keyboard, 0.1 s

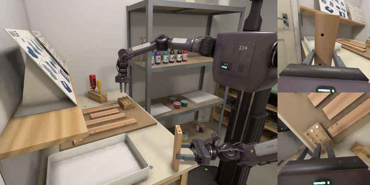R -124 429 1153, -2 100 -3, -100 -2 10, 20. L 167 486 552, -100 0 5, 5 0 100, 59. Base. Camera 574, 0 36 93, 100 1 0

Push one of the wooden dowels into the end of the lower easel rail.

R> a6 f4 w10 L> x10
